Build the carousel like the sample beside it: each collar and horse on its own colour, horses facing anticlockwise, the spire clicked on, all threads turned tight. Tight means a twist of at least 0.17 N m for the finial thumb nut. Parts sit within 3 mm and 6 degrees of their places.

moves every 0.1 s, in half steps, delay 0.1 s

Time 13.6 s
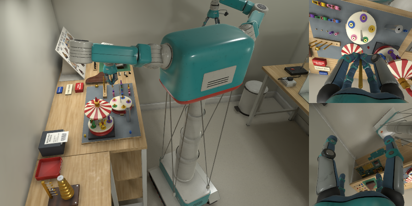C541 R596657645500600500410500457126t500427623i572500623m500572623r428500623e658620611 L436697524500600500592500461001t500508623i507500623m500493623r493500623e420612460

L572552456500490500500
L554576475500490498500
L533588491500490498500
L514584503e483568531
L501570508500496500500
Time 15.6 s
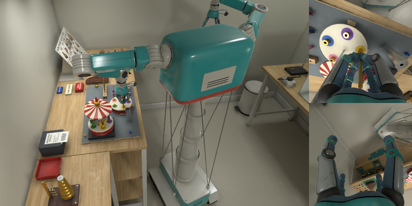C541 R596657645500600500410500457126t500427623i572500623m500572623r428500623e658620611 L450728517501600500596499471001t500508623i507500623m500493623r493500623e417632466

L502506498
L502506498
hold
Li488501493r513501492
Li488501493m500510494r513501492
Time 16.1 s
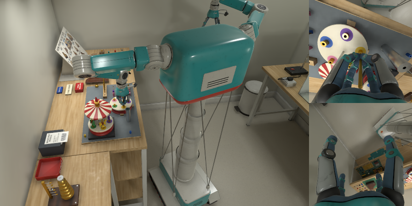C541 R596657645500600500410500457126t500427623i572500623m500572623r428500623e658620611 L450729517501600501596499471001t500508623i507500623m500493623r493500623e417634467

Li488501493r513501492
Lt500494497i491501495m500508496r510501495
Lt500498499i497500499m500503499r503500499
Lt500501500i501500500m500499500r499500500
Lt500502500i502500500m500498500r498500500
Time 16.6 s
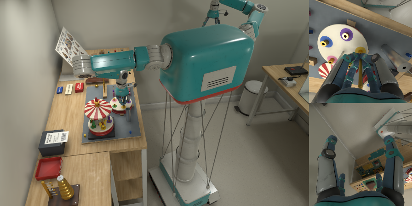C541 R596657645500600500410500457126t500427623i572500623m500572623r428500623e658620611 L450729517501600501596499471002t500508623i508500624m500492624r492500624e417634467

Lt500503499i503500499m500497499r497500499
Lt500504500i504500500m500496500r496500500
L500494500t500512500i512500500m500488500r488500500
L500482500i512500500m500488500
L502466498r491500500
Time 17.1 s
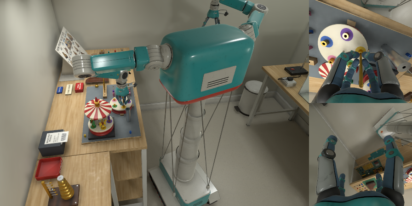C541 R596657645500600500410500457126t500427623i572500623m500572623r428500623e658620611 L450729517501600500596499471017t500516623i515500623m500486623r485500623e417634467

L504440496500502500500i505500500
L505418494500504500500
L500404498500506500500
L495400508500508500500
L482404524500508500500
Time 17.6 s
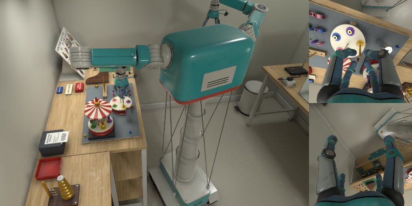C541 R596657645500600500410500457126t500427623i572500623m500572623r428500623e658620611 L450709517501600501595499468030t500522623i522500623m500478623r479500624e418621462

L468414539500510500500
L455432556500510500500
L446454567500512498500
L439480573500512498500
L435502574500512500500e483528557
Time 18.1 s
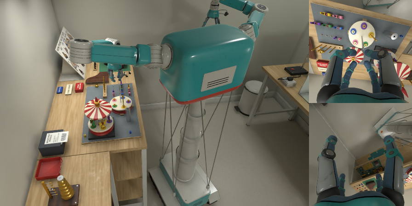C541 R596657645500600500410500457126t500427623i572500623m500572623r428500623e658620611 L439691531501600501591499459030t500522623i522500623m500478623r479500624e419614463

L435522572500512502500e484536563
L438534569500512502500e487546559
L440548563500510502500
L445558557502510502500
L449568554502510500500
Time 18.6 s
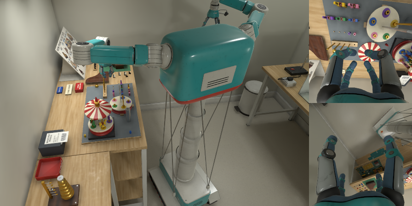C541 R596657645500600500410500457126t500427623i572500623m500572623r428500623e658620611 L422701551501600500586499449030t500522623i522500623m500478623r479500624e415625479

L453570548500508500500
L463564537500506502500
L474556526502506502500
L485540513
L496524504
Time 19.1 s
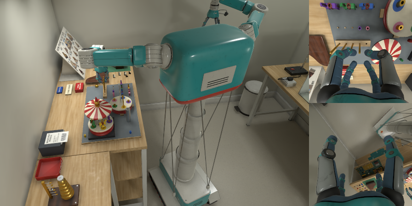C541 R596657645500600500410500457126t500427623i572500623m500572623r428500623e658620611 L411719561501600500582499443030t500522623i522500623m500478623r479500624e416638492

L500510498
hold
hold
hold
L500518500t500495500i495500500m500505500r506500500
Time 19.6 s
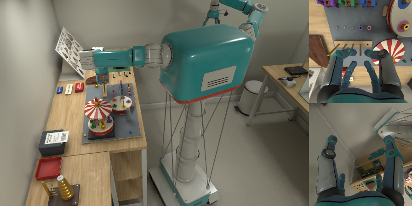C541 R596657645500600500410500457126t500427623i572500623m500572623r428500623e658620611 L411721561501600501582500443030t500522623i522500623m500478623r479500624e417640493

L500542500
L500560498i495500500r506500500
L500564498t500495500i495500500m500505500r506500499
L500554498t500495500i495500500m500505500r506500499
L500540498i495500500m500505500r506500500
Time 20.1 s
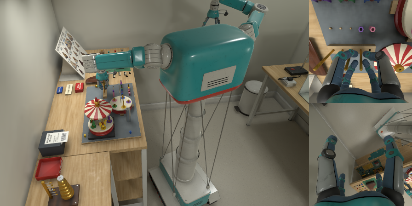C541 R596657645500600500410500457126t500427623i572500623m500572623r428500623e658620611 L411735562501600501582500443019t500516623i516500623m500484623r486500623e418647496

L500526500t500495500i494500500m500505500r505500500
L500514498t500495500i494500500m500505500r505500500
L502504498t500495500i494500500m500505500r506500500
Lt500495500i494500500m500506500r506500500
Lt500499500i494500500m500506500r501500500
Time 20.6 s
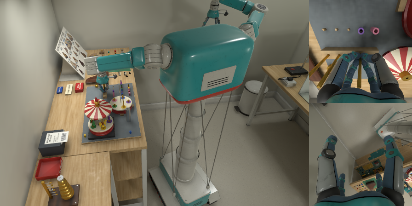C541 R596657645500600500410500457126t500427623i572500623m500572623r428500623e658620611 L411740562501600501582500443005t500509623i509500624m500490624r492500624e420651498

Lt500501500i499500499m500506500
Lt500496498i493500496m500505497r507500496
Lt500492496i489500493m500508494r513500493
Lt500490495i487500493m500509493r514500493
Lt500492496m500510494
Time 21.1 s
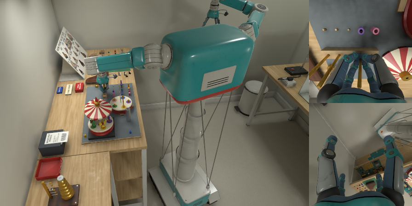C541 R596657645500600500410500457126t500427623i572500623m500572623r428500623e658620611 L411740562501600501582500443002t500508623i508500624m500493624r493500624e420651498

L500494498
L500482498i487500493m500511494r513500493
L500464500
L502440500t500492495r514501492
L502422498i486501492
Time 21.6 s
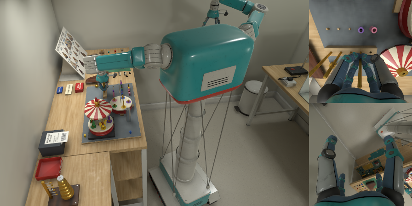C541 R596657645500600500410500457126t500427623i572500623m500572623r428500623e658620611 L411737562501600501582500443001t500507623i507500624m500493623r493500624e419649497

L504428498i486501492m500511493r514501492
L510446497i486501492m500512493r514501492
L537462493
L565476488
L588486478
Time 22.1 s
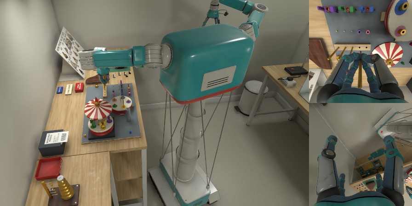C541 R596657645500600500410500457126t500427623i572500623m500572623r428500623e658620611 L417721561501600501582500443001t500507623i507500624m500493623r493500624e417640493

L597492467
L598496457
L593500448
L588502440
L582504433e498494478
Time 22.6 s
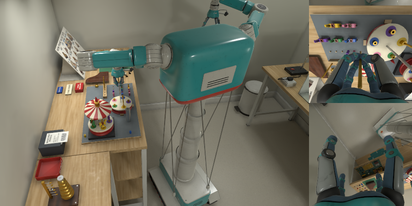C541 R596657645500600500410500457126t500427623i572500623m500572623r428500623e658620611 L442720550501600501582500443001t500507623i507500624m500493623r493500624e416639487

L571504428e498494474
L557506427
L534512437
L514514455i486501492m500511494r514501492
L502514476i486501492r514501492
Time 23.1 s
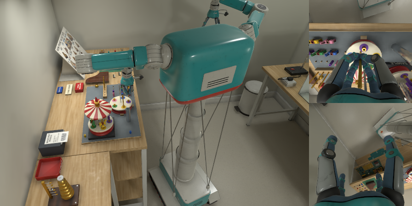C541 R596657645500600500410500457126t500427623i572500623m500572623r428500623e658620611 L457722532501600501582500443001t500507623i507500624m500493623r493500624e416638480

L495512493i486501492r514501492
L494508499i486501492r514501492
Li486502492r514502492
Li486502492r514502492
Li486502492r514502492
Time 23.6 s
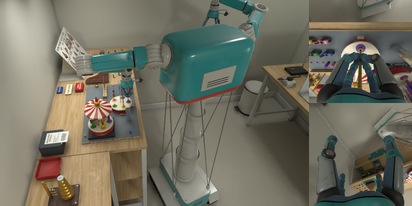C541 R596657645500600500410500457126t500427623i572500623m500572623r428500623e658620611 L456725530501600501582500443001t500507623i507500624m500493623r493500624e416639478

Li486502492r514502492
L502498500t500492496i486502492r514502492
L502502500i486502492r514502492
L500504498i486502492r514502492
L500506498i486502492r514502492
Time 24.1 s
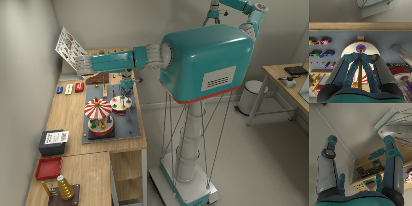C541 R596657645500600500410500457126t500427623i572500623m500572623r428500623e658620611 L456725531501600501582500443001t500507623i507500624m500493623r493500624e416640478

L502506498i486502492r514502492
L502508498i486502492r514502492
L500508498i486502492r514502492
L500506498i486502492r514502492
L500506498i486502492r514502492
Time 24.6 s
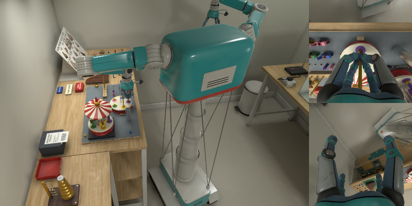C541 R596657645500600500410500457126t500427623i572500623m500572623r428500623e658620611 L456728530501600501582500443001t500507623i507500624m500493623r493500624e416641478

L500506498i486502492m499511494r514502492
Li486502492m499511494r514502492
Li486502492m499511494r514502492
L502498500i486502492m499511494r514502492
Li486502492m499511494r514502492
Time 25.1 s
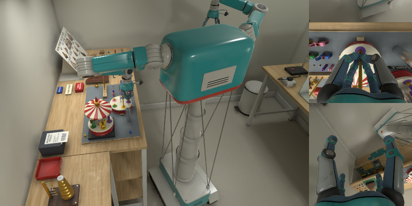C541 R596657645500600500410500457126t500427623i572500623m500572623r428500623e658620611 L456729530501600501582500443001t500507623i507500624m500493623r493500624e416642478

Lt500494496i489502494m499508495r511502494
L500496498t500498499i496501498m500503499r504501498
Lt500501500i501500500m500499500r499500500
Lt500502500i502500500m500498500r498500500
L500498500t500503500i503500500m500497500r497500500
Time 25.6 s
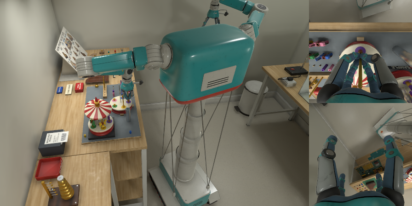C541 R596657645500600500410500457126t500427623i572500623m500572623r428500623e658620611 L456729530501600501582500443004t500509624i509500624m500491624r492500624e416642478

Lt500504500i504500500m500496500r496500500
L500494500t500510500i510500499m500490500r489500499
L502480498t500508500r491500499
L502462498i507500499
L500434498i503500500m500497500
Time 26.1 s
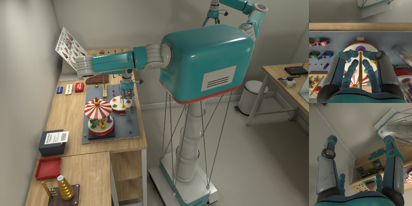C541 R596657645500600500410500457126t500427623i572500623m500572623r428500623e658620611 L456727530501600501582500443022t500518623i517500623m500483623r483500623e416641478

L500412498
L504410500
L503424506
L493448534
L478472560
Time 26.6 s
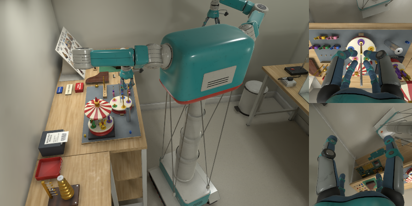C541 R596657645500600500410500457126t500427623i572500623m500572623r428500623e658620611 L456706532501600501582500443024t500519623i519500623m500481623r481500623e415629475

L461496579
L446510585
L434518580
L425520574e504514547
L418522563e505516539
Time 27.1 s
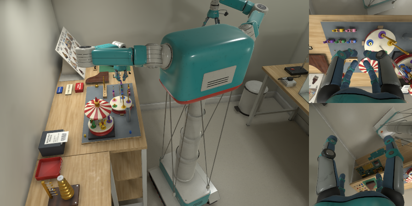C541 R596657645500600500410500457126t500427623i572500623m500572623r428500623e658620611 L443708553501600500582499443024t500519623i519500623m500481623r481500623e415633487

L411522556e505518533
L406524546
L404524538
L415526524
L430528514
